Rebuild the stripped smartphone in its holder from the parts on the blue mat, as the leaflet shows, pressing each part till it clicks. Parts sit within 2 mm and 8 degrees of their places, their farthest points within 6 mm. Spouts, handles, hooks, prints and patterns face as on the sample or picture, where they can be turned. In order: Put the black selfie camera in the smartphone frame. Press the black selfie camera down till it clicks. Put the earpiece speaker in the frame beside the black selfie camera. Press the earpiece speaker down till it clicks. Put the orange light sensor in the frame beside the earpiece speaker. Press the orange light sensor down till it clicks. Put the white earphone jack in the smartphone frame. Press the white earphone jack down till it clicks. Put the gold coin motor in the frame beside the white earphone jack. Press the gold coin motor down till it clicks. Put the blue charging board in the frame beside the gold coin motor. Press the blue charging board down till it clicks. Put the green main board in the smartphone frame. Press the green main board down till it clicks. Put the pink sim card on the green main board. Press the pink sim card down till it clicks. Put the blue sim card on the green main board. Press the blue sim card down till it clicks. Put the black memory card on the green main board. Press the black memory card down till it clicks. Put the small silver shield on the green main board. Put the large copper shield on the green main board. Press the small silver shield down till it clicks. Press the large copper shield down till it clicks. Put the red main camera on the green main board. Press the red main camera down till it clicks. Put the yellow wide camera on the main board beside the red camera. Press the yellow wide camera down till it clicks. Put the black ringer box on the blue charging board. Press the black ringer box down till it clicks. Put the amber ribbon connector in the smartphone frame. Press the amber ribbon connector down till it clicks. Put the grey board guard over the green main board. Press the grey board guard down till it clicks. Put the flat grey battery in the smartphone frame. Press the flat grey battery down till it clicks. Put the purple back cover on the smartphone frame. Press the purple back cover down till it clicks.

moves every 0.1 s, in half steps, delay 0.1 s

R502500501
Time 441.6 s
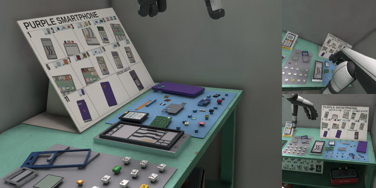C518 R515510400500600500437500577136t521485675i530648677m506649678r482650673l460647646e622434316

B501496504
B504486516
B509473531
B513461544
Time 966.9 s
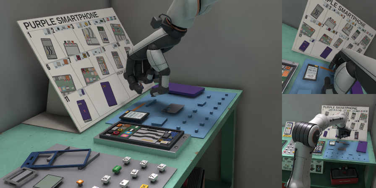C518 R499573477495600492427502568015t524538655i525587657m509562605r486557594l470555585e602487393

R496498510498496504500t500506500
R496498510498496504500t500502500i500499499
R494500508498496504500t500502499i501494498m500500498r500500498l500500499
R494502508497496503500t500501500i500499500m499500500r500499500l500500501
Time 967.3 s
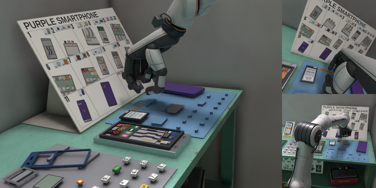C518 R497573479493599491425501566008t524544655i526585656m509562605r486557594l470555585e601488395

R496500510497496503500t500505500l500500501
R496498510498496504500m500500501r500500501l500500501
R497502508500496503500t501507497i501494497m500500498r500501498l500501498
R494502508500496503500t500501500i499501500m500500501r500501500l500500499
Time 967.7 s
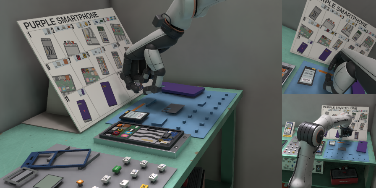C518 R496574481491599489423500563003t524548654i526584656m509562605r486557594l470555585e599490398

R494502508498496504500t500503499i500497499m500500499r500500499l501500499
R497504508498496504500t500499502i499504502m500500501r500500501l501500501
R497506508498496504500
R496506507498498504500t500499501
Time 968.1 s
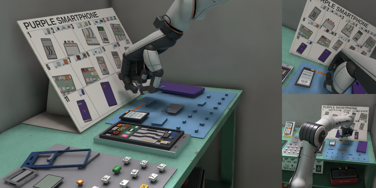C518 R494575483489599487421499561000t525550654i526582656m509561605r486557593l470556584e598491400

R497508506498498504500
R499510501
R500510500
R500506500
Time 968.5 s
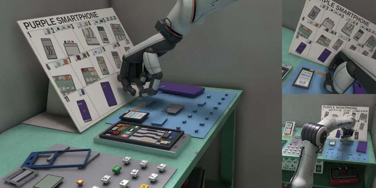C518 R493577484488598486420498560002t525550655i525584656m509561605r486557594l470556585e597492402

R501502501500498500500
hold
hold
R501498499
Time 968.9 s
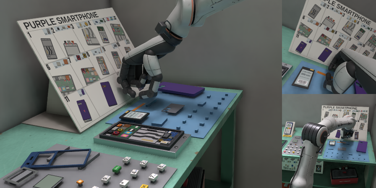C518 R493578485488598486419498559002t525550655i525584656m509561605r486557594l470556585e597493402

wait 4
R501496499
hold
hold
hold
R500508497
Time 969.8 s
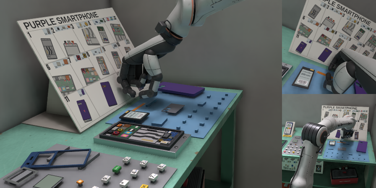C518 R493578485488598486419498559002t525550655i525584656m509561605r486557594l470556585e597492402

R499518496
R499526496
R500528497
R503526497
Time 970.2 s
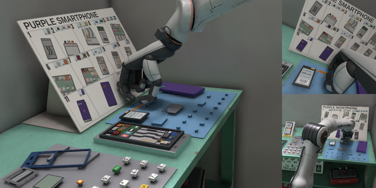C518 R493583484488598486419498559002t525550655i525584656m509561605r486557594l470556585e596493403

R501518499
R501508499
hold
hold
Rt499502501i500498500
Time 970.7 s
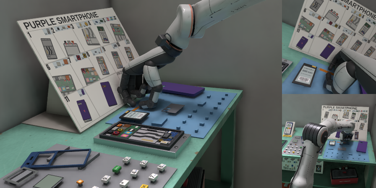C518 R493585484488598486419498559001t525550654i525584656m509561605r486557594l470556585e596493403

Rt499504501i500496501
hold
Rt500503500i501495500
Rt500503500i500495500
Rt500503500i500495500
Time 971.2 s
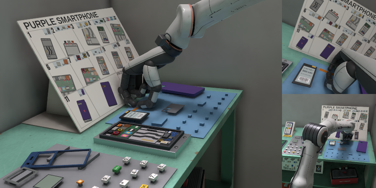C518 R493585484488598486419498559000t524554654i526580657m509561605r486557594l470556585e596493403

Rt500499500i500499499l500500499
Rt501500499i501498498m500501497r500500497l500500497
Rm500500496r500500496l500500496
Rm500500496r500500496
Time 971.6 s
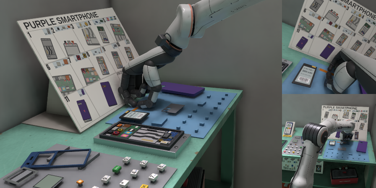C518 R493585484488598486419498559000t524554654i526579656m509562603r486557592l470556583e596493403

Rm500500496r500501496l500501497
hold
hold
R501498499i500499500
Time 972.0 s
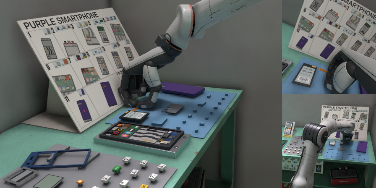C518 R493586484488598486419498559000t525554654i527579656m509562599r486558588l469557579e596493403

R501494499
R501488499
R500480497501502501500t500501500m500500501r499500501l501500501
R500464492500508500500
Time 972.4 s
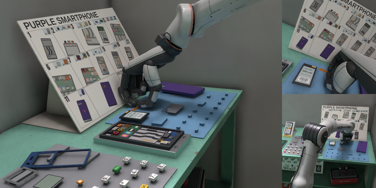C518 R493584484488598486419498559000t525554654i526579657m509562598r486558587l470557579e596493403

R502452484500514500500
R505454473500524500500m500500501
R508468465500532500500
R509480461501534499500r500500501l500499501
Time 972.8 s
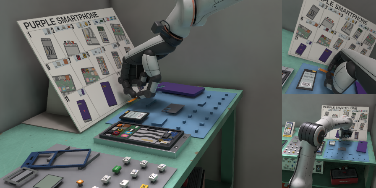C518 R493575480485598488429498570000t525554654i526579657m509562599r486558588l470557580e601488395

R509486458501534499500m500500501
R509490458501534499500
R509494458499534499500
R508496456499536499500
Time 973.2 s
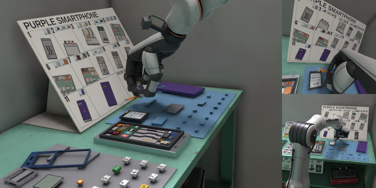C518 R495573471482598492450498586000t525554654i526579657m509562600r486558589l469556581e605485386

R510498455500536497500
R511498456500534497500
R509500458500534497500
R509500458500536497500
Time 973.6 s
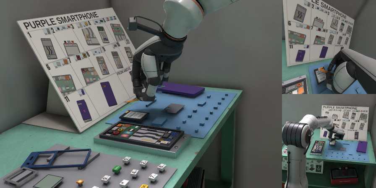C518 R497572463481598496472498596000t525554654i526579657m509562600r486558589l469556581e607484381

R511500456500536497500
R511500456500534497500
R509500458499534499500
R509500458499536499500
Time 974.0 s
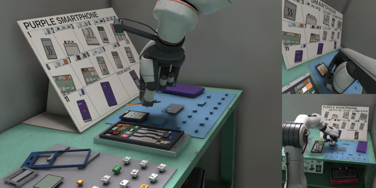C518 R499572453481598503501498600000t525554654i526579657m509562600r486558589l469556581e606483377

R509500458499536499500
R508502456500534497500
R509504458500534497500
R508506456499536499500
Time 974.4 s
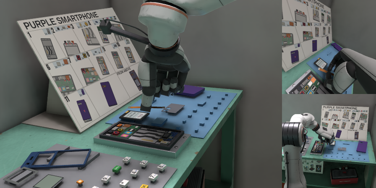C518 R500572444482598508528497596000t525554654i526579657m509562600r486558589l469556581e603484376

R508508456497536497500
R508514456497532497500
R508518459499528499500
R508518473499516499500
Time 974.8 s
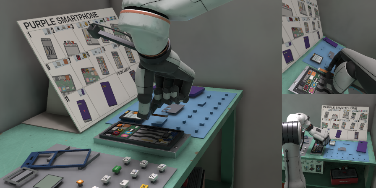C518 R502574435484598512551498586000t525554654i526579657m509562600r486558589l469556581e596486375

R506518486497506500500
R504510496497502500500
hold
hold
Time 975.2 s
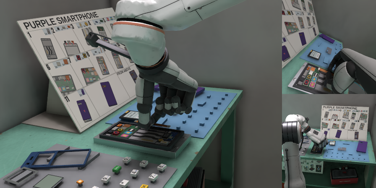C518 R503577432485598512556498583000t525554654i526579657m509562600r486558589l469556581e595487375

hold
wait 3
R503500503
hold
hold
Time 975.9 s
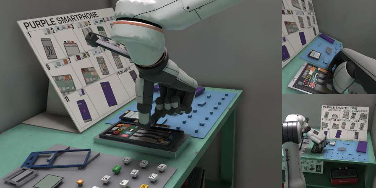C518 R503578433485598512556498583000t525554654i526579657m509562600r486558589l469556581e595487375

hold
R503504500500498500500
R504510502
R504512502500498500500
R503510500
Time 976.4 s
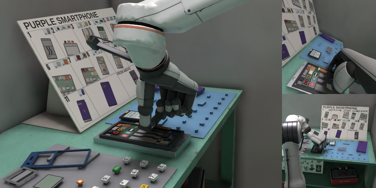C518 R503579433485598512555498584000t525554654i526579657m509562600r486558589l469556581e595487375

R503506500
hold
Ri500499500
hold
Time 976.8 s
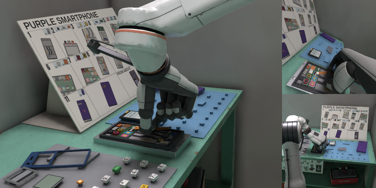C518 R503581433485598512554498584000t525554654i527578657m509562600r486558589l469556581e595487375

Rt500499500i500501500m500500501r500500501l501500501
Rt499497500i499503500m500500503r500500503l501500502
Rt500496501i499505500l500500503
Rm500500503r500500503
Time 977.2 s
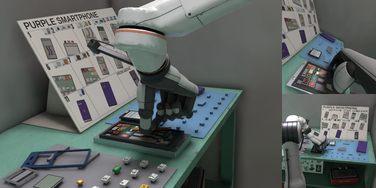C518 R503581433485598512554498584000t524552654i526581657m509562603r486558592l470556583e595487375

Rt500497500m500500503r500499502l500500502
Rt500498500
Rt500498500
hold
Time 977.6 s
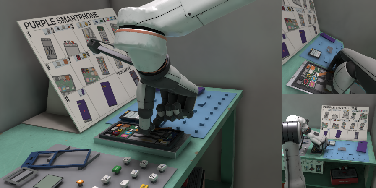C518 R503581433485598512554498584001t524550654i526583657m509561605r486557594l469556585e595487375

hold
Rt500501500
R501496499
R501490499
R501486501t500505500i501495500
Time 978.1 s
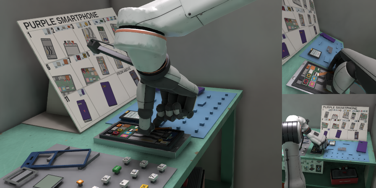C518 R503580433485598512554498584001t525550654i526583657m509561606r486557594l469556585e595487375

R501486501
R500488500500502500500i501495500
R499490499t500503500i500495500
R499494499500502500500t500503500i500495500
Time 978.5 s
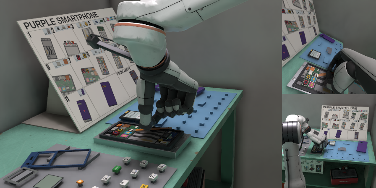C518 R503578433485598512555498584000t525554654i527579657m509561606r486557594l469556585e596486375

Rt500503500
Rt500504500
Rt500505498i501494497m500500498r500500499l501500499
Rt500502498i501496498m500499495r500500496l501501496
hold
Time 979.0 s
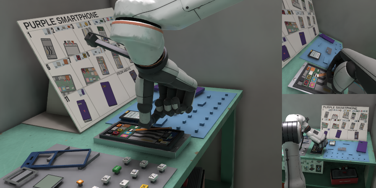C518 R503577433485598512556498583000t524558655i527575657m509561604r486557593l470556584e595487375

Rt500502499m500500495r500500496l501500496
Rr500501496l500500497
Rt500502499i500498499m500501497l500500497
R501492501m500501498
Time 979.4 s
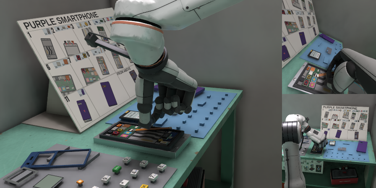C518 R503577433485598512556498583000t524557655i527574657m509561599r486557588l470557579e595487375

R500484500499500499500r500501499
R493474487493500496500
R482466470487500493500
R473470457485500490500i500499499
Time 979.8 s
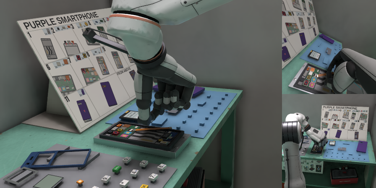C518 R502574431487599510556499583000t524557654i527574657m509562597r486558586l469557578e594487375

R469482450486500488500t500501499
R470492451487500490500
R474496458487500493500
R482498470490498496500
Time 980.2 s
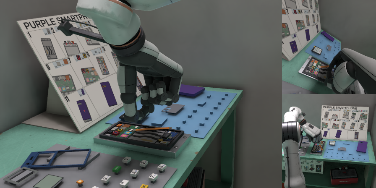C518 R496570421495600500556503583000t524556654i527574657m509562597r486558586l469557578e586491375

R491498481
R497498489
hold
hold
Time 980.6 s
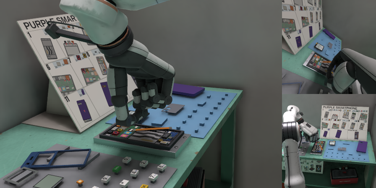C518 R493570415497600496556505583000t524556654i527574657m509562597r486558586l469557578e583492374

hold
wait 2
Rt500498503i499503504
Rt498473520i495528520m499500503r500500503l501500502
Rt490444523i493560522m499499507r500499506l500500502
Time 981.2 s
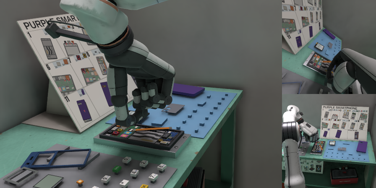C518 R493570415497600496555505583000t524555656i526576660m509562597r486558586l469557578e583492374

Rt494436515i496565512m499500508r500499507l500500502
Rt500457502i499545498m500499505r500499504l500500502
Rt505480498i502518496m500500502r500500502l500500502
Rt503492498l500500502
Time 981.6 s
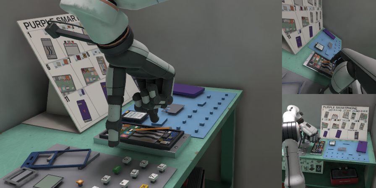C518 R493570415497600496555505583093t519490676i520646677m509561605r486557593l469557581e583492374

Rt501496499l500500502
hold
Rl501499502
R503498500500496500500
R507502496500486500500
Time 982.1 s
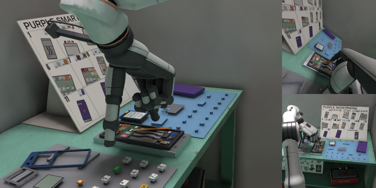C518 R493570415497600496555505583100t522484675i522649676m509561605r486557594l470556584e583492374

R513504493500476500500
R517504492500468500500
R517504492500466500500
R519504493500468500500
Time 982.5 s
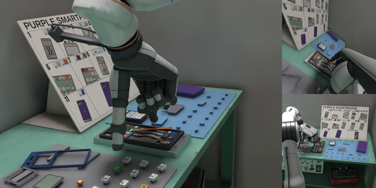C518 R495571414498600495538505592100t522484675i522649676m509561605r486557594l470556584e591488373

R521506496499466501500
R523506498500466503500
R520508498501474501500
R513510499500488500500
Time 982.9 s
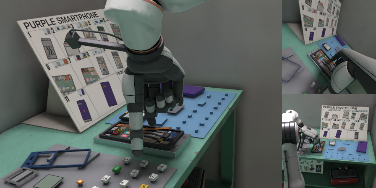C518 R499573413499600494516506599100t522484675i522649676m509561605r486557594l470556584e600485372

R506510500
hold
hold
hold
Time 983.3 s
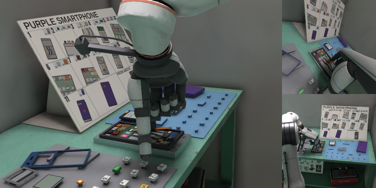C518 R500575413500600495510505599100t522484675i522649676m509561605r486557594l470556584e602484372

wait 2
R496500501500508500500i500499500
R489500503500516500500
R486500503500520500500
R487498504500522500500
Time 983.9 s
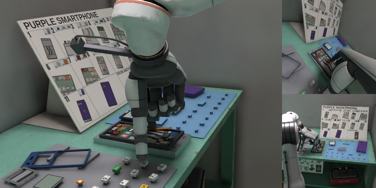C518 R498575413499600495518505598099t522484675i521648676m509561605r486557594l470556584e597486372

R487498504500522500500
R487500504499522501500
R489500505499522501500
R487498507500520500500i500497501
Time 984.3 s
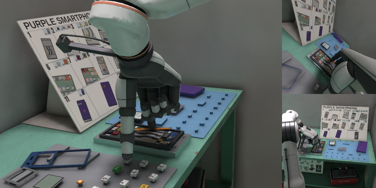C518 R496575414498600495533505594099t522484675i522648676m509561605r486557594l470556584e591488373

R487498507500520500500
R487500507500522500500i500500501
R490500507500520500500
R490500507500518500500
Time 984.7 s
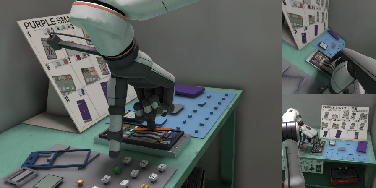C518 R492575415497600496550505587099t522484675i522648676m509561605r486557594l470556584e582493374

R496498504499512501500
Ri500501499
R503492500
R503486500i500502499
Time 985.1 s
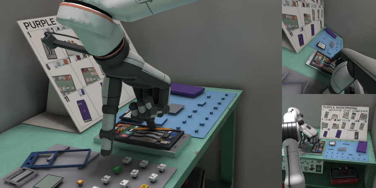C518 R491574416497600496556505583098t522484675i522646677m509561605r486557594l470556584e580494375

R504478499i500505498
R509476497i500506498
R510482496
R509490495
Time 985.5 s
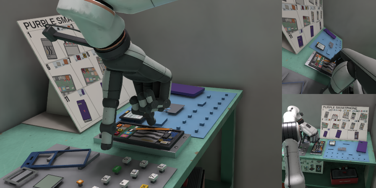C518 R492571415496600495556506583097t522484675i522644678m509561605r486557594l470556584e582493375

hold
Ri500503499
Rt500504501i500499500
hold
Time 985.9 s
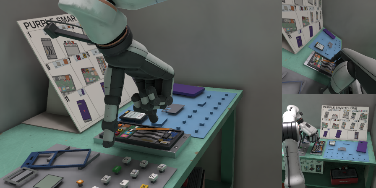C518 R492570415497600495556506583098t522484675i522646677m509561605r486557594l470556584e582492374

hold
hold
hold
hold
R497512506t500496499i500509497
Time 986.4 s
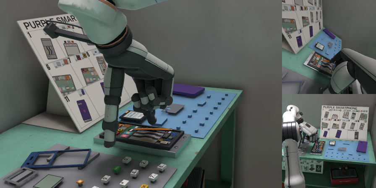C518 R492570415497600495556506583091t522488676i522639679m509561605r486557594l470556584e582493374

R493524507
R494524506i500509497
R500514503
R503506500
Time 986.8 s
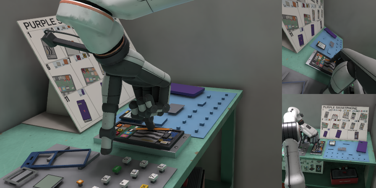C518 R491574416497600495556506583097t522484675i522643678m509561605r486557594l470556584e580494375

Ri500506498
Ri500507498
Ri500507497
Ri500507498
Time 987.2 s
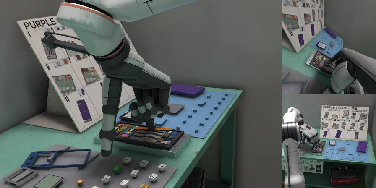C518 R491575416497600496556505583098t522484675i522646677m509561605r486557594l470556584e580494375

hold
hold
R497498506500508500500
R491498508500518500500
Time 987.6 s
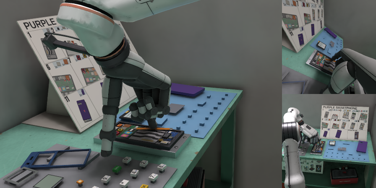C518 R491575416497600496556505582101t522484675i522652675m509561605r486557594l470556584e580494375

R490498510500522500500i500498501
R491498511500520500500i500497501
R491498511499520501500
R491498511499522501500i500498501
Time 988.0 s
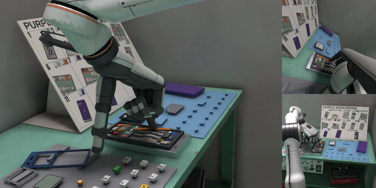C518 R488575418496600496570506571100t522484675i522649676m509561605r486557594l470556584e573499377

R491498511500522500500
R493498510500518500500
R497498506500510500500
hold
